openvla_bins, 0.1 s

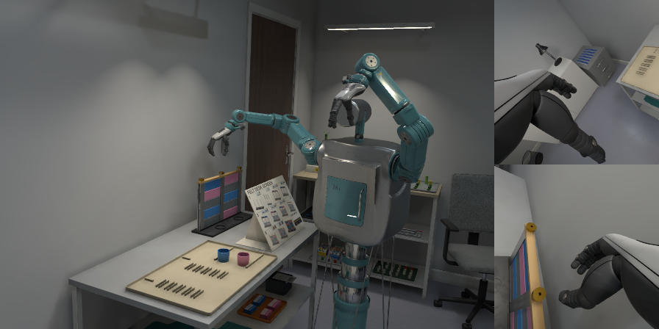R -148 -58 2289, -3 98 18, -96 2 -28, 43, tips 15 18 124, 21 76 125, 4 75 125. L 320 -139 1481, -3 98 19, 71 -11 69, 96, tips 15 12 123, 21 -106 124, 4 -106 125. Base. Camera 750, 4 -98 -18

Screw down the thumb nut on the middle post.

131 130 124 129 96 122 114 128 128 128 128 128 128 128 128 128 128 128 128 128 128 128 255 128 128 128 128 128 128 128 128 128 128 128 128
